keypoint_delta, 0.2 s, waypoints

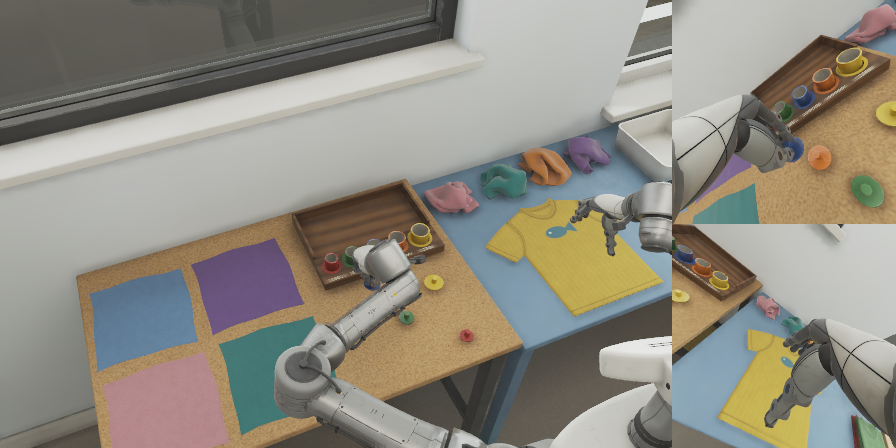R 610 1131 1015, 0 100 0, -38 0 93, 104, tips 9 -10 133, 25 112 135, 7 113 135, -11 113 131. L 71 1238 964, 0 100 -1, 37 -1 -93, 0, tips 17 -42 133, 26 -64 135, 6 -51 133, -11 -46 61. Base. Camera 1338, -1 73 68, 100 2 0

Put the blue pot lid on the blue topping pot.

R500500500500500500500500500 L504492541500500503500500503t500482494i497515495m499506497r500500500 B500500500
